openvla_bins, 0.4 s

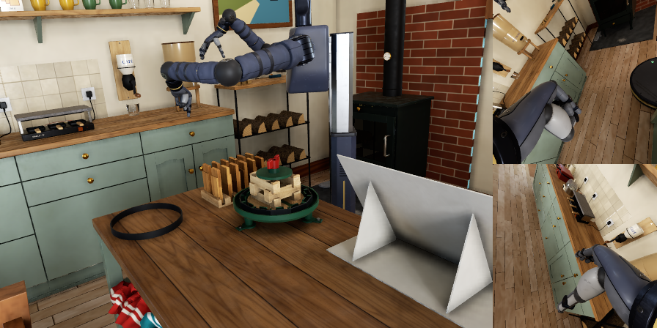R -179 -574 2059, 8 95 30, -99 3 15, 96, tips 15 -12 123, 21 106 124, 4 106 125, -13 107 122, -28 104 102. L -254 -216 1676, 7 95 30, -18 31 -93, 0, tips 21 -44 80, 18 -47 124, 6 -44 75, -10 -40 66, -22 -38 60. Base. Camera 560, -7 -95 -30

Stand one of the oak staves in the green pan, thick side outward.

128 128 128 128 128 128 255 128 128 128 128 128 128 128 128 128 128 128 128 128 128 128 128 128 128 128 128 128 0 128 128 128 128 128 128 128 128 128 128 128 128 128 128 128 128 128 181
